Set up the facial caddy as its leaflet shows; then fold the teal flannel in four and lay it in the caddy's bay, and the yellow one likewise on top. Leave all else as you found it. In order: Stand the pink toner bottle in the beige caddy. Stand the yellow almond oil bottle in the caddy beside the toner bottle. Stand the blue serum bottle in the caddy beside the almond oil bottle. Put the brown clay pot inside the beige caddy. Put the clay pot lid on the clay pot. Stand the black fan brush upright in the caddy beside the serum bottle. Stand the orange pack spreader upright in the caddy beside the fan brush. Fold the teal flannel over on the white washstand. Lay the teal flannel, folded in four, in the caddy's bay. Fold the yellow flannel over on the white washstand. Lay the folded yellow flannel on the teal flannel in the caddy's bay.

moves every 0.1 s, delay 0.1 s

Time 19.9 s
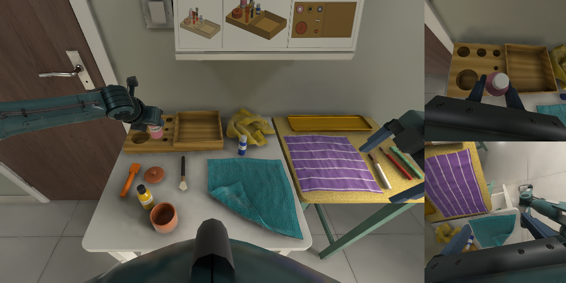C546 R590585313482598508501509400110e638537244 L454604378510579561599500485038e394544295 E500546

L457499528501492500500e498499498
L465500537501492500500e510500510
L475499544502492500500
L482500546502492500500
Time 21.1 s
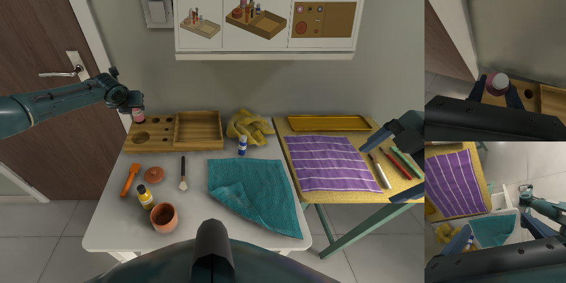C546 R590585313482598508501509400110e638537244 L429609406496577564600500506038e405548303 E500546

hold
hold
hold
L500503502
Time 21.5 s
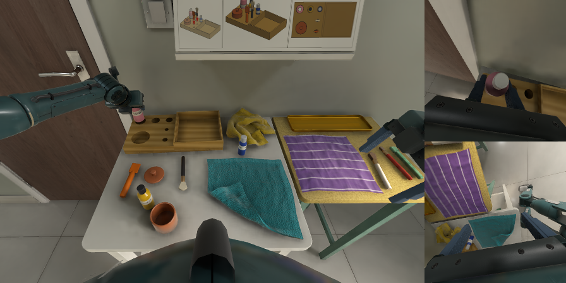C546 R590585313482598508501509400110e638537244 L429609406496577564600500506038e405548303 E500546

L499506503501500500500
L499509502
L500509501
L501512500
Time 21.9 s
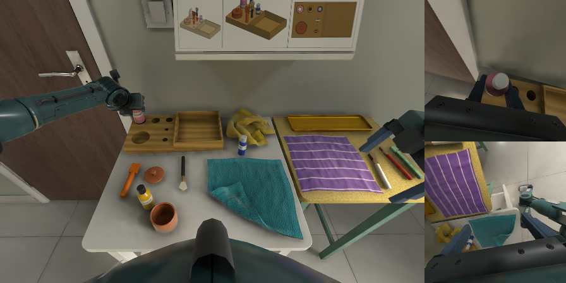C546 R590585313482598508501509400110e638537244 L429612407496576565600500506038e406550303 E500546

L500514500
L499513500
L500511500
L500506500
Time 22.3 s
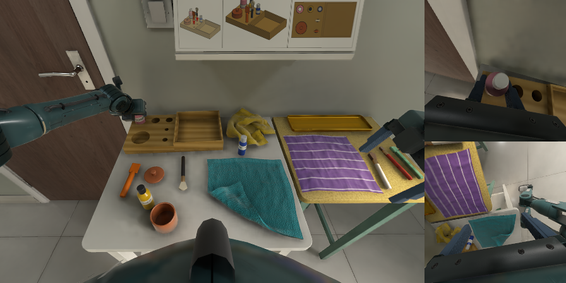C546 R590585313482598508501509400110e638537244 L428618407496576564600500507038e408553303 E500546

hold
hold
L500500500
L500500500500500500510
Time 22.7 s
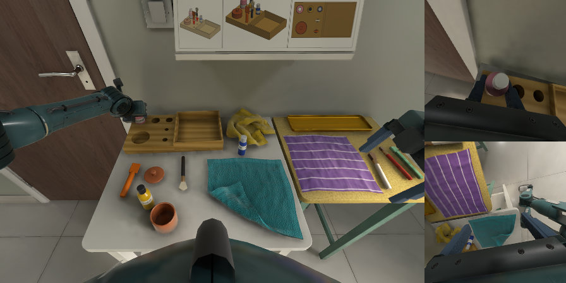C546 R590585313482598508501509400110e638537244 L429619407496576565600500506038e408554303 E500546

L500500500500500500509
hold
hold
L500500499e500496501
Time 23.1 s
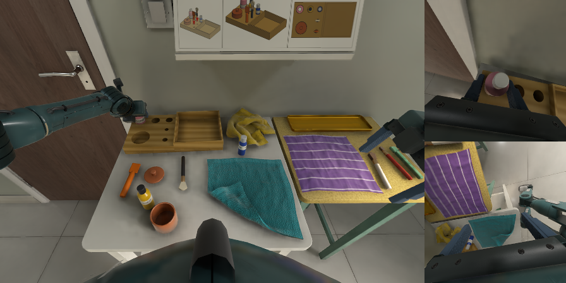C546 R590585313482598508501509400110e638537244 L429619407496576565600500506047e408554303 E500546

L500496496
L501489492
L501481485
L501474478500500500515
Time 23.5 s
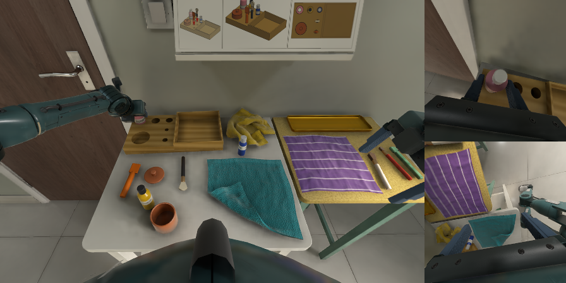C546 R590585313482598508501509400110e638537244 L429616404496576565600500506047e406552302 E500546

L503470472
L505473467499499500500
L510482460499496500500e480487485
L516491454499493500500
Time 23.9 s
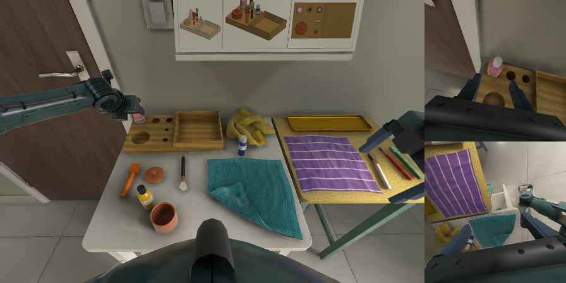C546 R590585313482598508501509400110e638537244 L431604391495576565600500508062e395545295 E500546

L518498450498491500500
L519501449498491499500
L520503448499491499500
L520503448499490500500e498502498
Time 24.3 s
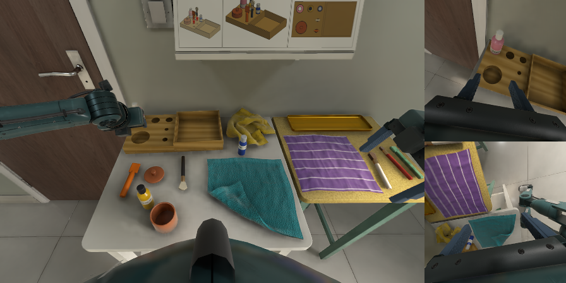C546 R590584313482598508501509400110e638537244 L439602369487577562598499521062e389543290 E500546

L520502448499490501500e504501504
L520502449499491500500e507505506
L520503448499491500500e509510508
L520503448499491501500e514510513
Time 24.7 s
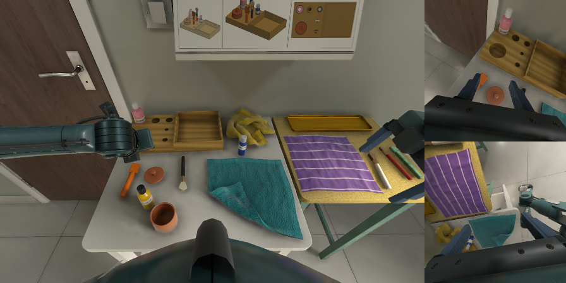C546 R590585313482598508501509400110e638537244 L448603346479577560594499535062e389545290 E500546

L520502448499490501500e520512517
L520503448499490500500e525517518
L520503449500491500500e532513522
L518504453500491501500e539505526
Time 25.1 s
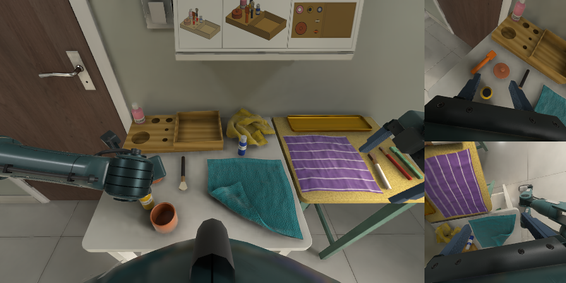C546 R590585313482598508501509400110e638537244 L456604323470577556588499548062e397551296 E500546

L511509468500493501500e532500520
L503514485500496501500e518500510
L498514497e507497504
L497511503499499500500e501496501
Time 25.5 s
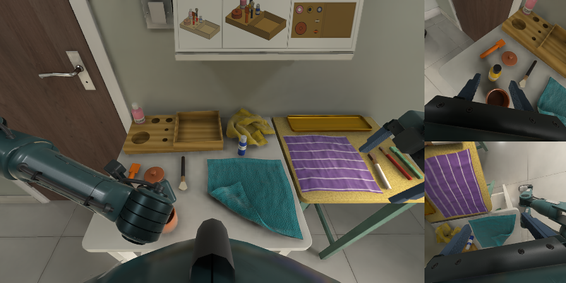C546 R590585313482598508501509400110e638537244 L460608312465576554584500555062e409552304 E500546

L498506503e499497500
Le500498500
L500500500500500500500
hold
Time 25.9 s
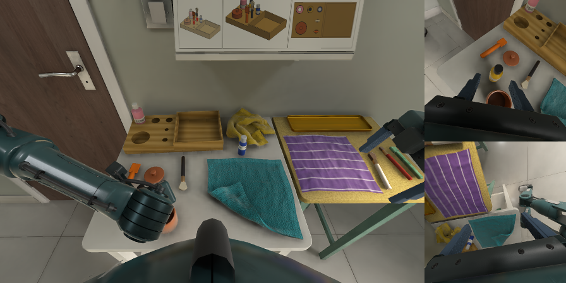C546 R590585313482598508501509400110e638537244 L459610313464577554583500555062e409551305 E500546

hold
hold
hold
L499504502
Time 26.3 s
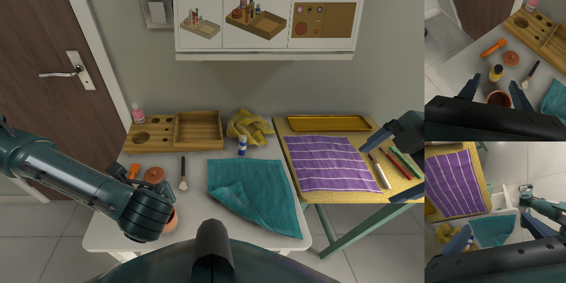C546 R590585313482598508501509400110e638537244 L459611313464577554583500555062e409551305 E500546

L497508506500500500481
L494514510
L493518512
L493518512
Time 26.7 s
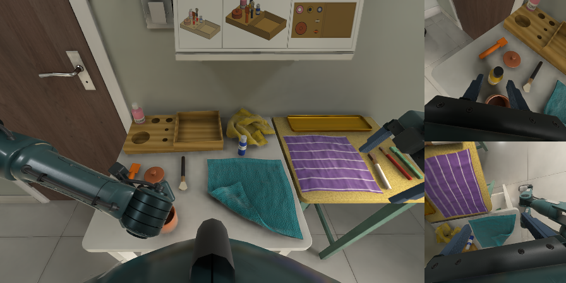C546 R590585313482598508501509400110e638537244 L458615316464576554583500556046e408551304 E500546

L493516511
L494513509e496500498
L495509506
L498504504
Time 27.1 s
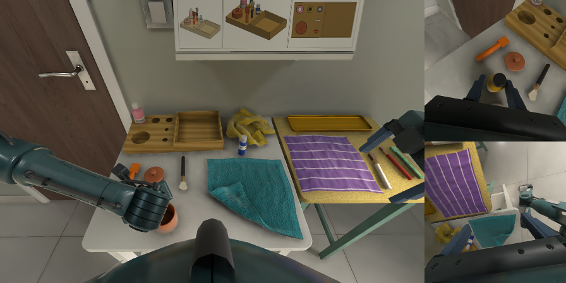C546 R590585313482598508501509400110e638537244 L455622321464576554583500555043e405552302 E500546

hold
hold
L500500500500500500484
hold
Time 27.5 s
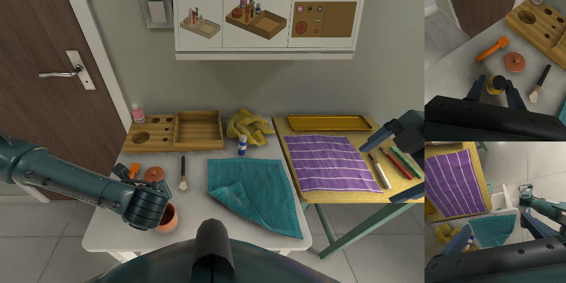C546 R590585313482598508501509400110e638537244 L454622321464576554583500555042e405552302 E500546

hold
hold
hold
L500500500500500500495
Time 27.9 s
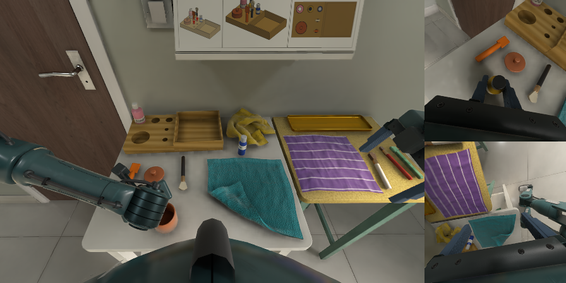C546 R590585313482598508501509400110e638537244 L454622321464576554583500555031e405552302 E500546

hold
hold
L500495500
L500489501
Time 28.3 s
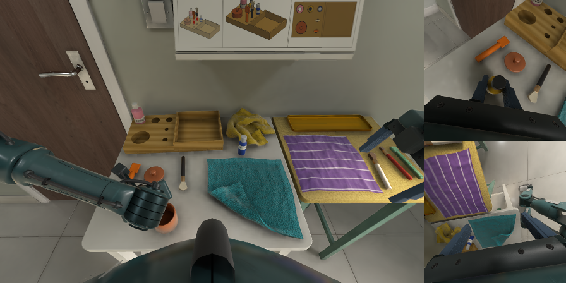C546 R590585313482598508501509400110e638537244 L454622321464577554583500555031e405552302 E500546

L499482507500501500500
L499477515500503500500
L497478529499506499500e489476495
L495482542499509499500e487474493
